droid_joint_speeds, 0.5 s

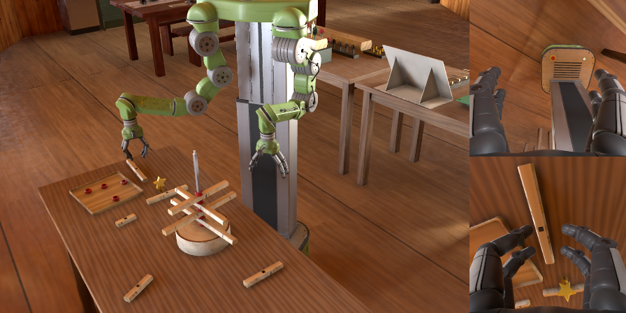R joints 46 -21 54 72 134 136 -54, 346 -448 82, 4 6 -100, -75 66 1, 39, tips 18 -28 146, 18 28 147, -18 28 146, -18 -28 147. L joints -8 -55 45 116 130 135 -132, 251 172 90, 0 0 -100, 0 -100 0, 126, tips 18 74 147, 18 -74 147, -18 -74 147, -18 74 147. Torso joints 735. Base. Camera 1846 910 1131, -76 -43 -48, -46 89 -6

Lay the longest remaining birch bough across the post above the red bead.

[0.17, 0.22, -0.12, -0.22, 0.04, -0.23, -0.32, 0.69, 0.000, 0.000, 0.000, 0.000, 0.000, 0.000, 0.000, 0.000, 0.000, 0.000, 0.000, 0.000, 0.00, 0.00, 0.00, 0.00, 0.00, 0.00, 0.00, 0.00, 0.000, 0.000, 0.000, 0.000, 0.000, 0.000, 0.000, 0.000, 0.000, 0.000, 0.000, 0.000, 0.000, 0.000, 0.000, 0.000]
